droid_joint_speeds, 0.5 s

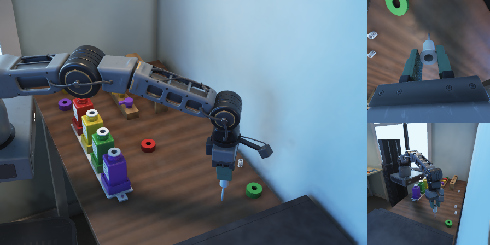R joints 22 68 37 0 70 3, 667 -245 873, 8 -4 -100, -43 -90 0, 29. Torso joints 458. Base. Camera 338 -1093 1728, 19 76 -62, 98 -21 5

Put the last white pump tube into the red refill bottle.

[-0.04, -0.36, 0.52, 0.00, -0.15, 0.04, 0.73, 0.000, 0.000, 0.000, 0.000]
